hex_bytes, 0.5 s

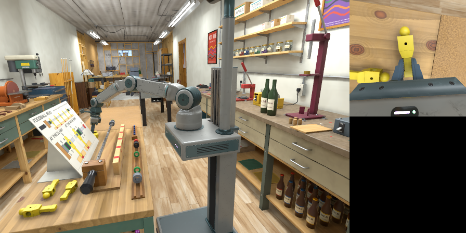R -616 450 1364, -28 96 -1, -38 -10 92, 17. Base. Camera 457, -1 25 97, 100 3 0

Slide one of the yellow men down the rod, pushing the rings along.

68798A5888247BC88EFFF800800800
